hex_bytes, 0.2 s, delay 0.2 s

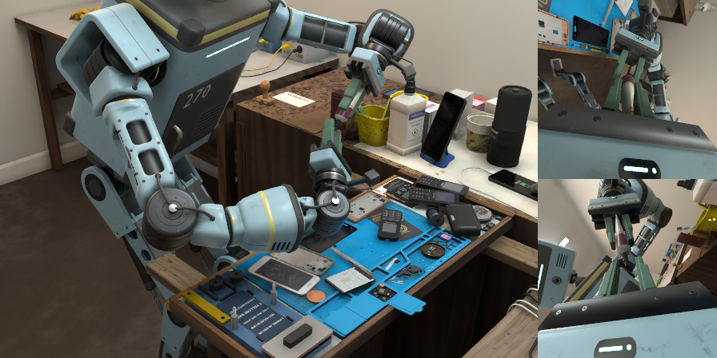R 136 551 1250, 9 -45 89, 45 81 37, 29. L 167 515 1282, -48 63 -61, -37 -78 -51, 21. Base. Camera 1535, 0 47 88, 100 0 0

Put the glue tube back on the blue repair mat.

7FF802807646784581B5D800800800800800800DAA800800800
